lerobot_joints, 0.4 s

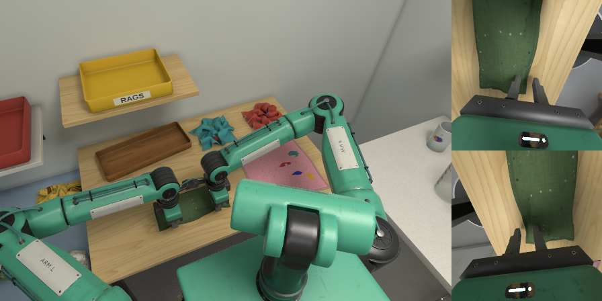R joints 97 24 -104 118 90 -77 3, 448 -33 33, 0 0 -100, 100 -1 0, 26. L joints 93 38 -101 124 88 -82 -5, 445 121 34, -1 0 -100, -100 1 1, 26. Torso joints 625. Base. Camera -68 157 921, 61 -27 -74, -39 -92 1
{"right_j1.pos": 97.0, "right_j2.pos": 24.0, "right_j3.pos": -104.0, "right_j4.pos": 117.7, "right_j5.pos": 90.1, "right_j6.pos": -77.2, "right_j7.pos": 3.3, "right_grip.pos": 24, "left_j1.pos": 93.4, "left_j2.pos": 38.4, "left_j3.pos": -100.6, "left_j4.pos": 124.3, "left_j5.pos": 87.6, "left_j6.pos": -81.7, "left_j7.pos": -4.6, "left_grip.pos": 24, "t1.pos": 624.5, "forward.pos": 0.0, "left.pos": 0.0, "turn_left.pos": 0.0}

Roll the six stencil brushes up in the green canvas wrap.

{"right_j1.pos": 96.3, "right_j2.pos": 23.9, "right_j3.pos": -104.4, "right_j4.pos": 117.6, "right_j5.pos": 89.3, "right_j6.pos": -76.8, "right_j7.pos": 3.5, "right_grip.pos": 24, "left_j1.pos": 92.7, "left_j2.pos": 38.4, "left_j3.pos": -101.1, "left_j4.pos": 124.3, "left_j5.pos": 86.6, "left_j6.pos": -81.3, "left_j7.pos": -4.5, "left_grip.pos": 24, "t1.pos": 624.6, "forward.pos": 0.0, "left.pos": 0.0, "turn_left.pos": 0.0}
